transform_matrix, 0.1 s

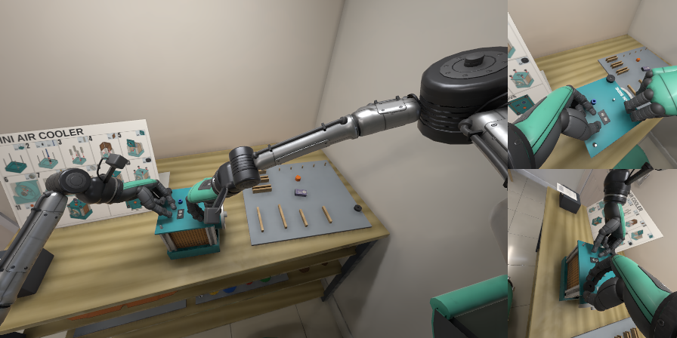R 409 25 171, 1 0 -100, 55 84 0, 18, tips 15 29 124, 24 63 125, 7 63 125, -10 42 56, -22 42 51. L 460 122 167, -36 -53 -77, -93 26 25, 5, tips 15 -32 124, 16 -61 125, 6 -44 74, -10 -40 66, -22 -39 59. Base. Head -14 41. Camera 87 -21 616, 72 -18 -67, -23 -97 0
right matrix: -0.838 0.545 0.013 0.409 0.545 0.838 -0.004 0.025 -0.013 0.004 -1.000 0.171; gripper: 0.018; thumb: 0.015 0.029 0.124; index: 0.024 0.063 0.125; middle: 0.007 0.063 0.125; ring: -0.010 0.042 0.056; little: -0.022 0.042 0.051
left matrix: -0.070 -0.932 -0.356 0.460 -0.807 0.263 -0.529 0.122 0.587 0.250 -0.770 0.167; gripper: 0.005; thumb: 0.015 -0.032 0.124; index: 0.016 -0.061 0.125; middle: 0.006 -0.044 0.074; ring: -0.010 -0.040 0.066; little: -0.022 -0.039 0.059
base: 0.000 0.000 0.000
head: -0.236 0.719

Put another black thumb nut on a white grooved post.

right matrix: -0.838 0.546 0.009 0.412 0.545 0.838 -0.005 0.026 -0.010 0.001 -1.000 0.169; gripper: 0.021; thumb: 0.015 0.028 0.124; index: 0.023 0.065 0.125; middle: 0.006 0.065 0.125; little: -0.022 0.042 0.050
left matrix: -0.056 -0.924 -0.379 0.458 -0.817 0.260 -0.514 0.123 0.574 0.281 -0.770 0.149; gripper: 0.023; index: 0.008 -0.095 0.125; little: -0.021 -0.039 0.059
head: -0.235 0.719
